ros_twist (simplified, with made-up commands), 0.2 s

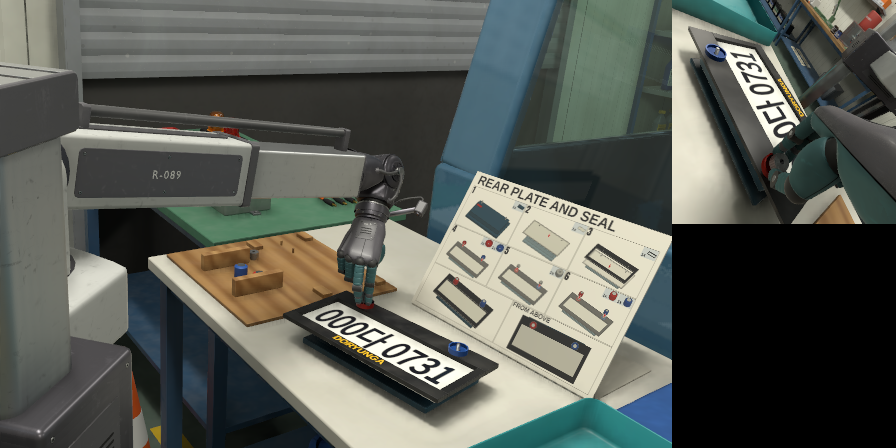R 562 -360 878, 0 0 -100, -100 3 0, 15, tips 15 32 122, 24 62 123, 6 63 123, -8 29 64, -17 31 57. Base. Camera -648 -539 1444, 92 19 -34, 22 -97 8

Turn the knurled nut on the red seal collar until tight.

twist: {linear: {x: 0.000, y: 0.000, z: 0.000}, angular: {x: 0.00, y: 0.00, z: 0.04}}
gripper: {position: 0.000}
thumb: {thumb_x: -0.005, thumb_y: -0.036, thumb_z: 0.016}
index: {index_x: 0.006, index_y: 0.019, index_z: 0.005}
middle: {middle_x: 0.000, middle_y: 0.023, middle_z: 0.010}
ring: {ring_x: 0.000, ring_y: 0.000, ring_z: 0.000}
little: {little_x: 0.000, little_y: 0.000, little_z: 0.000}
cmd_vel: {linear: {x: 0.000, y: 0.000}, angular: {z: 0.00}}
